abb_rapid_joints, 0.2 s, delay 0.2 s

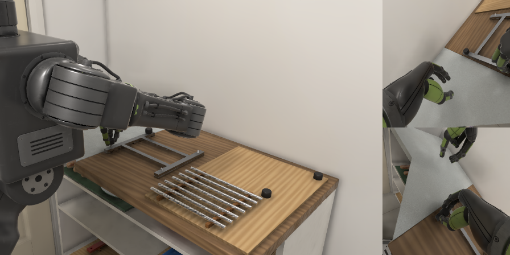R joints 68 0 -91 103 33 -83 74, 379 154 43, 0 0 -100, 88 48 0, 17, tips 16 33 123, 24 65 125, 6 65 124, -10 43 56, -22 42 51. L joints 91 75 -100 113 75 -46 21, 473 307 102, -1 -1 -100, -93 38 0, 28, tips 15 -25 125, 24 -68 126, 6 -69 126, -10 -40 66, -21 -39 59. Torso joints 405. Base. Camera -285 -731 524, 72 59 -37, 65 -76 4
T_ROB_R: MoveAbsJ [68.4,0.4,-90.7,103.0,33.1,-83.5,74.4], vmax, fine, tool0;
T_ROB_R: g_MoveTo 17.0;
T_ROB_R: Set_thumb [16.2,32.6,123.1];
T_ROB_R: Set_index [24.0,64.6,124.9];
T_ROB_R: Set_middle [5.5,64.5,124.2];
T_ROB_R: Set_ring [-10.0,43.2,55.8];
T_ROB_R: Set_little [-21.8,41.5,50.8];
T_ROB_L: MoveAbsJ [91.3,75.3,-99.9,112.7,75.1,-46.5,21.1], vmax, fine, tool0;
T_ROB_L: g_MoveTo 28.3;
T_ROB_L: Set_thumb [14.8,-25.4,124.5];
T_ROB_L: Set_index [23.5,-68.4,125.6];
T_ROB_L: Set_middle [6.0,-68.8,125.8];
T_ROB_L: Set_ring [-9.9,-40.4,65.7];
T_ROB_L: Set_little [-21.4,-39.0,59.5];
Set_torso [404.7];
Set_base [0.0,0.0,0.0];

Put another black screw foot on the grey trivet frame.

T_ROB_R: MoveAbsJ [67.5,0.5,-91.4,102.6,32.1,-82.7,74.6], vmax, fine, tool0;
T_ROB_R: g_MoveTo 2.4;
T_ROB_R: Set_thumb [19.0,55.6,114.0];
T_ROB_R: Set_index [22.1,53.0,121.0];
T_ROB_R: Set_middle [5.4,53.9,119.3];
T_ROB_R: Set_ring [-10.1,43.5,55.7];
T_ROB_R: Set_little [-21.2,41.1,51.4];
T_ROB_L: MoveAbsJ [91.3,75.3,-99.9,112.6,75.1,-46.4,21.0], vmax, fine, tool0;
T_ROB_L: Set_thumb [14.8,-25.6,124.4];
T_ROB_L: Set_index [23.6,-69.1,125.7];
T_ROB_L: Set_middle [6.3,-69.2,125.4];
T_ROB_L: Set_ring [-9.9,-40.4,65.5];
T_ROB_L: Set_little [-20.9,-39.1,59.2];
Set_base [-0.1,-0.2,0.0];
